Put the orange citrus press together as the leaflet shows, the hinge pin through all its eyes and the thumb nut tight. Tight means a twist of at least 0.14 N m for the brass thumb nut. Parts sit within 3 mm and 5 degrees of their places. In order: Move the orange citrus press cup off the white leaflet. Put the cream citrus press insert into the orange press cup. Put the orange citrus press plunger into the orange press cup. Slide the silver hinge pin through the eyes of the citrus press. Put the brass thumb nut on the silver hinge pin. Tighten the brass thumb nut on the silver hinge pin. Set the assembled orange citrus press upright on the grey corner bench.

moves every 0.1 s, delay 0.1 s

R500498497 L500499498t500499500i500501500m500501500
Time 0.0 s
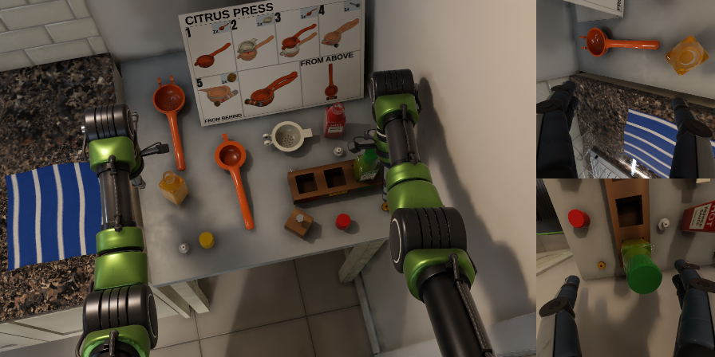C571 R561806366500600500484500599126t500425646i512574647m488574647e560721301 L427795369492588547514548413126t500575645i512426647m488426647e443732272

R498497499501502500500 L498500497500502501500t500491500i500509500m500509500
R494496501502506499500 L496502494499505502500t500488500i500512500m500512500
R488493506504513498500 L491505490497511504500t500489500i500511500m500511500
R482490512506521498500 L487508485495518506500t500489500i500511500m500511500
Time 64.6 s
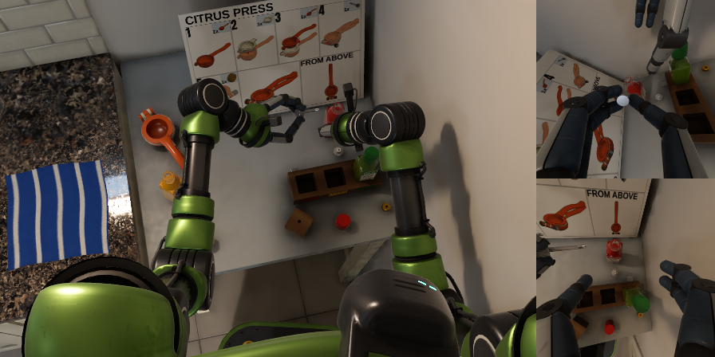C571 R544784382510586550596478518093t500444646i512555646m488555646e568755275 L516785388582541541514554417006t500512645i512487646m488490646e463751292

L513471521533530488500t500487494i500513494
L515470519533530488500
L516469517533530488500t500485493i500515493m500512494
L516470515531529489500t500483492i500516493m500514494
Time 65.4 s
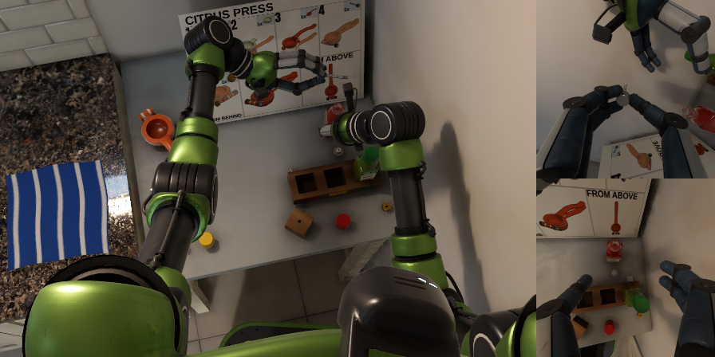C571 R544784382510586550596478518093t500444646i512555646m488555646e568755274 L526766400599501490496596474005t500511644i512488646m488491646e465732324

Lt500488495i500512495m500510496
hold
hold
hold
hold
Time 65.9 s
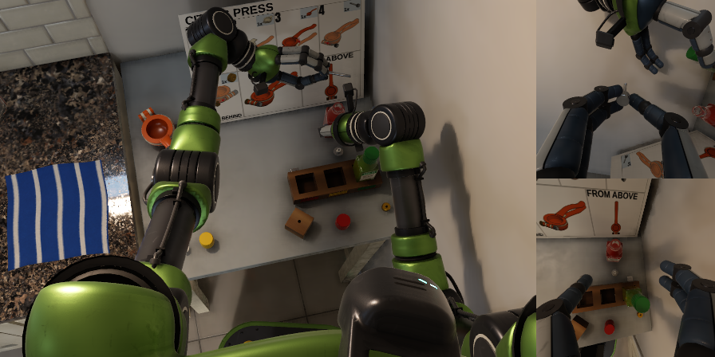C571 R544784382510586550596478518093t500444646i512555646m488555646e568755274 L526764401599500484497598480005t500512645i512488646m488491646e466728328

hold
R500500500
R499500501
hold
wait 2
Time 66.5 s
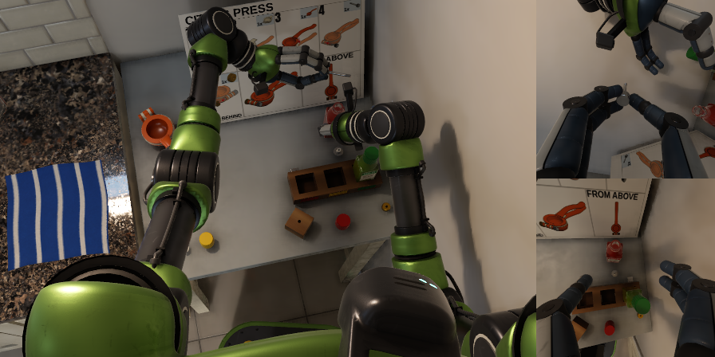C571 R544784383510586550596478518093t500444646i512555646m488555646e568755275 L526764401599500484496598480006t500512645i512488646m488491646e466728328

hold
B499501506
B498503519
B497506534
R498499498 B496508548
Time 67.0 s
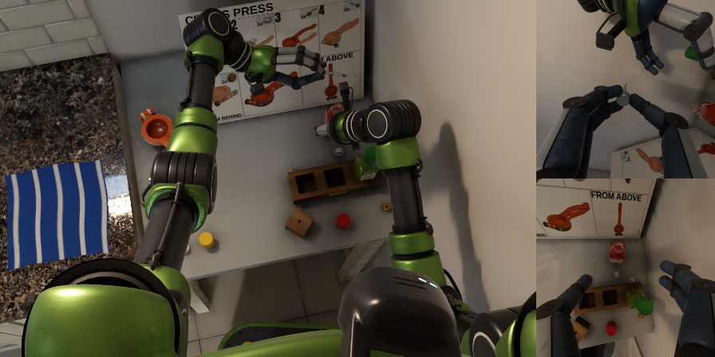C571 R540784383509586551596478520093t500444646i512555646m488555646e567755276 L523764401599501487497598480006t500512645i512488646m488491646e463728327

B494510559
B493512568
B493513572
B493512572
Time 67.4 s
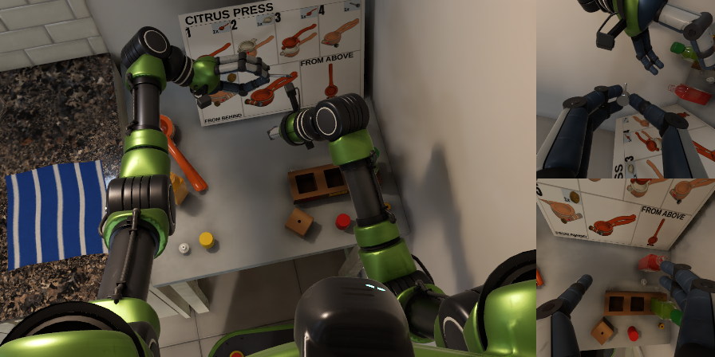C571 R511784383500586551591478536093t500444646i512555646m488555646e556755281 L491764397600500503500598479006t500512645i512488646m488491646e445728315

B493511569
B494510562
B495509552
B496507539
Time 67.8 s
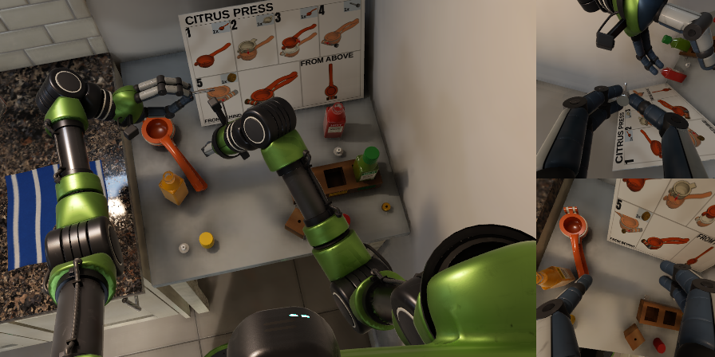C571 R477784376490586551582478553093t500444646i512555646m488555646e541755286 L454764386597500523505598480006t500512645i512488646m488491646e426728296

B498504524
B501502512
B507503515
B516508530
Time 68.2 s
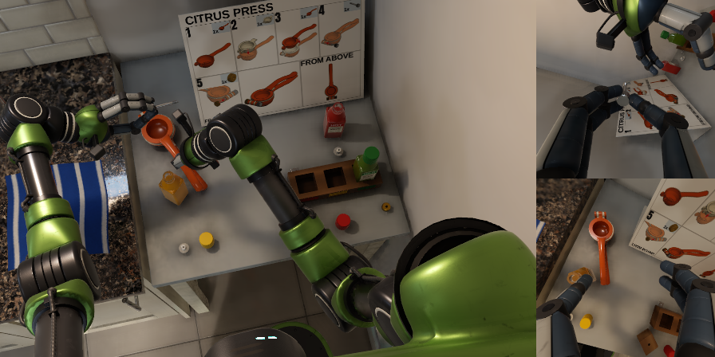C571 R463784371486586550577478560093t500444646i512555646m488555646e535755287 L440764379595500531506598480006t500512645i512488646m488491646e419728288

B524513547
B529516557
B530516559
B527514552
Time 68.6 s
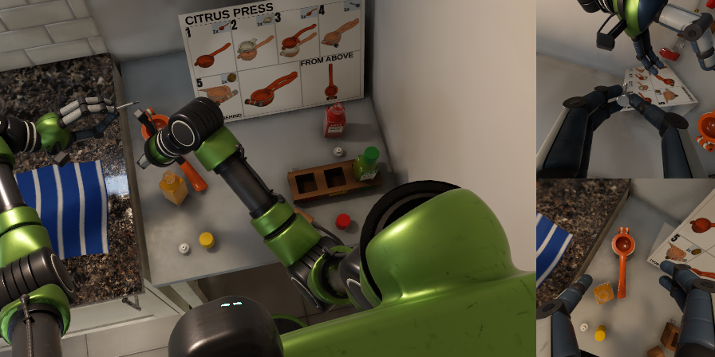C571 R440784372480586547569478569093t500444646i512555646m488555646e519754297 L415764377590501543508598481006t500512645i512488646m488491646e405727284

L503497496501500500500 B520510538
B509505519
hold
hold
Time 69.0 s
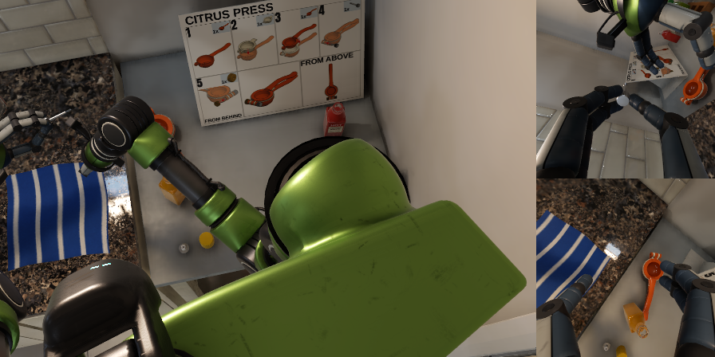C571 R413785369476586545561478576093t500444646i512555646m488555646e504755303 L388765371585500553511598483005t500512645i512488646m488491646e392729276

hold
hold
hold
hold
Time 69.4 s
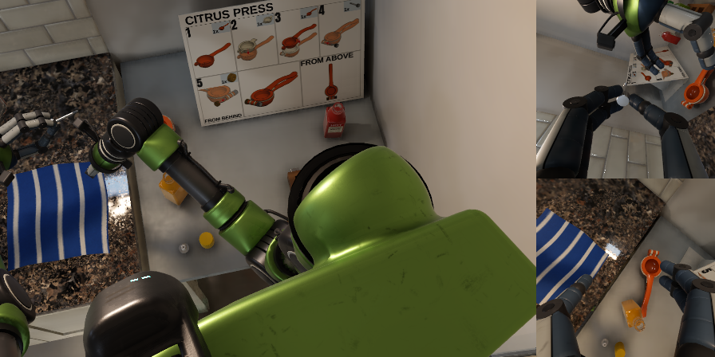C571 R417784368475586545561478576093t500444646i512555646m488555646e505755303 L392763371585500553510598483005t500512645i512488646m488491646e392728277

hold
hold
hold
hold
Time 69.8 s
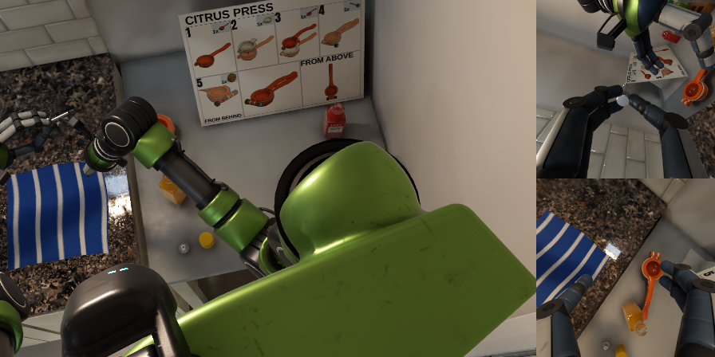C571 R415784369475586545561478576093t500444646i512555646m488555646e504755303 L390764371585500553511598483005t500512645i512488646m488491646e392728277

hold
hold
R505503503498501500500 Lt500489495i500513494
R511506506496502500500
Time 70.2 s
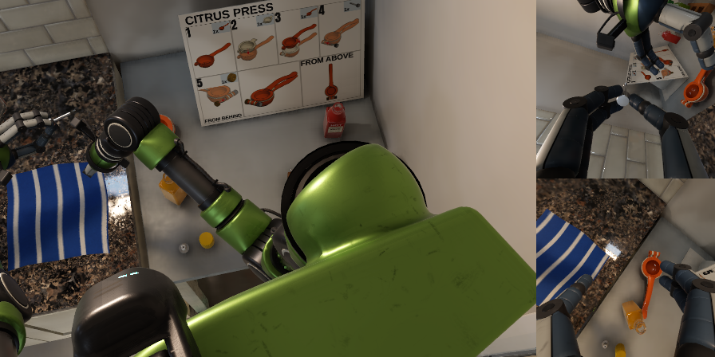C571 R416784369475586545561478576093t500444646i512555646m488555646e505755303 L391764371585500553511598483005t500512645i512488646m488491646e392728277

R520513512492505499500
R525520520489507498500
R527529529485509496500
R525536536482511494500
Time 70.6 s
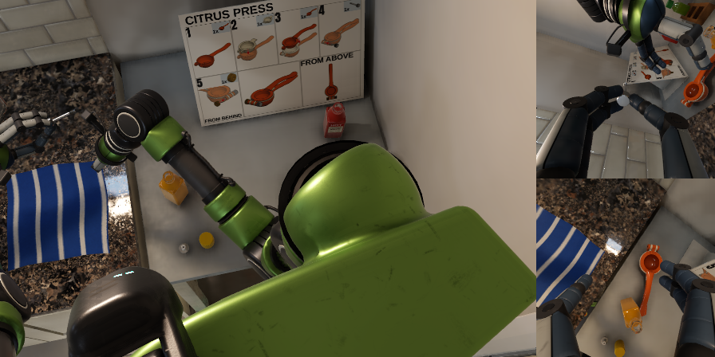C571 R421788372478589539564484575093t500444646i512555646m488555646e505754305 L390764371585500553511598483006t500512645i512488645m488491646e392728277

R521541542479512492500
R517544543479512491500
R513541540480511491500
R511536534483510492500
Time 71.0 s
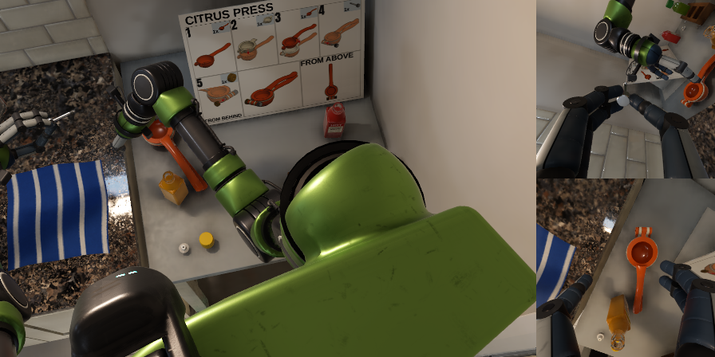C571 R429803386490598518573495568093t500444646i512555646m488555646e499750318 L390764371585500553511598483006t500512645i512488645m488491646e392728277

R509526525488508494500
R507517516492506496500
R505508507496503498500
R503503502
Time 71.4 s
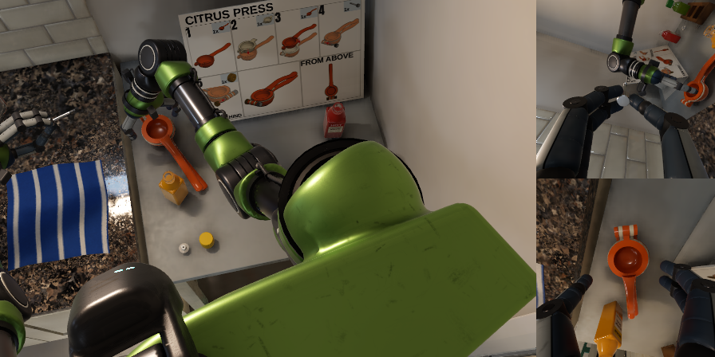C571 R432814396499600501580500560093t500444646i512555646m488555646e493741334 L390764371585500553511598483006t500512645i512488645m488491646e392728277

hold
L501499498
R500499499
R500500499
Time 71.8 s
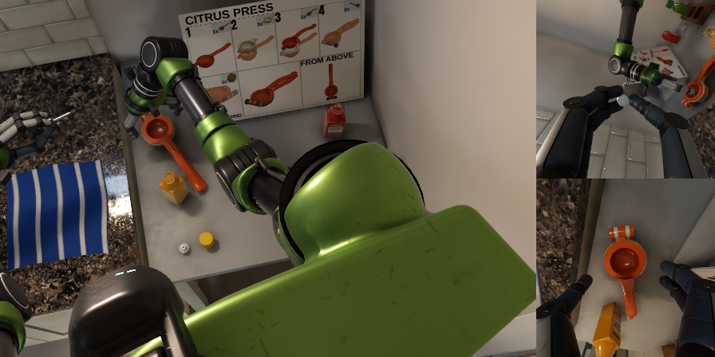C571 R433815397500600500580500560093t500444646i512555646m488555646e492740335 L390764371585500553511598483006t500512645i512488645m488491646e392728277

R500505499
R500512498
R500522498
R499528498
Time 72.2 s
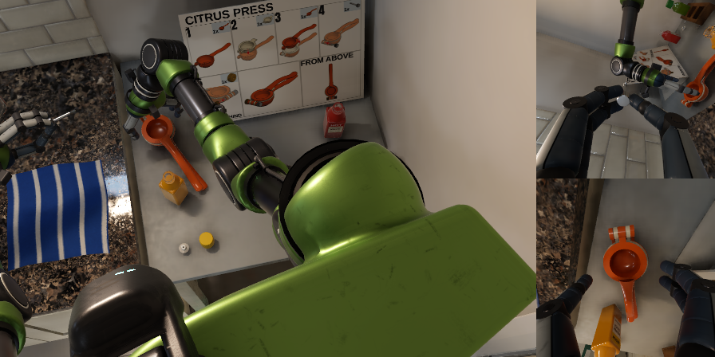C571 R432818397500600500580500560093t500444646i512555646m488555646e492740336 L391764371585500553511598483006t500512645i512488645m488491646e392728277

R500529498
R500525498
R501517499
R501510498
